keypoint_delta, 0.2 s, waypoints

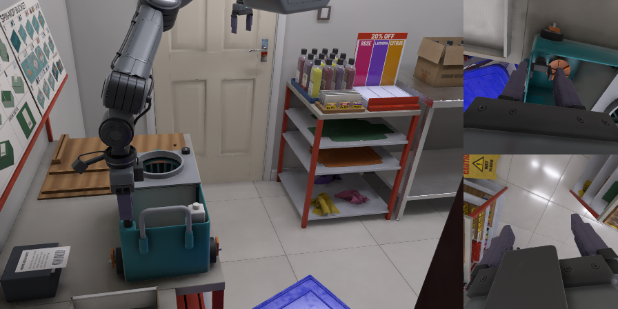R 64 407 2039, 0 100 0, 70 0 72, 94. L -226 573 772, 0 100 0, -21 0 98, 43. Base. Camera 795, 2 48 88, 100 -4 0

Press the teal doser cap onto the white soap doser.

R500499501 L499470529501500506503500498 B500500500
